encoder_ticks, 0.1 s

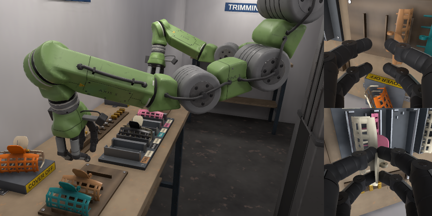R joints 6 -10 76 46 142 148 31, 516 -160 1014, -1 34 -94, -2 94 34, 0, tips 18 -7 146, 18 5 146, -18 6 146, -18 -7 146. L joints 31 20 42 46 130 159 -3, 530 383 988, 0 -35 -94, -2 94 -35, 15, tips 19 15 146, 18 -15 147, -18 -15 146, -18 15 147. Torso joints 788. Base. Camera 190 898 1333, 24 -90 -35, -96 -27 4
2121,1937,2910,2566,3658,3729,2399,0,18,-7,146,18,5,146,-18,6,146,-18,-7,146,2406,2272,2524,2572,3525,3860,2016,15,19,15,146,18,-15,147,-18,-15,146,-18,15,147,788,0,0,2048

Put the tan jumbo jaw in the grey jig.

2121,1938,2911,2565,3658,3729,2398,0,18,7,138,18,-18,133,-18,-18,133,-18,16,133,2438,2341,2443,2558,3561,3804,2023,15,19,15,147,18,-16,147,-18,-15,146,-18,15,146,788,0,0,2048
